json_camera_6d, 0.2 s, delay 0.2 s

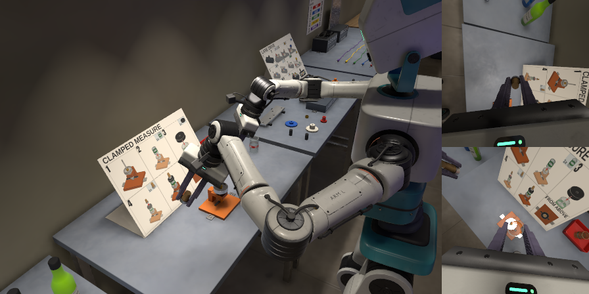R 21 26 1199, -42 80 43, -12 -52 84, 41. L -102 146 1014, -42 70 58, -84 -54 3, 24. Base. Camera 871, -3 -85 -53
{"right": {"position": [0.021, 0.026, 1.199], "rotation": [-0.899, -0.301, -0.319, -0.124, -0.523, 0.843], "gripper": 0.041}, "left": {"position": [-0.102, 0.146, 1.014], "rotation": [-0.332, 0.474, -0.816, -0.843, -0.537, 0.030], "gripper": 0.024}, "base": [0.000, 0.000, 0.000]}

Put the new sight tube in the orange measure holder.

{"right": {"position": [-0.004, 0.045, 1.190], "rotation": [-0.889, -0.295, -0.350, -0.156, -0.523, 0.838], "gripper": 0.036}, "left": {"position": [-0.102, 0.146, 1.013], "rotation": [-0.332, 0.475, -0.815, -0.843, -0.538, 0.030], "gripper": 0.000}, "base": [0.000, 0.000, 0.000]}
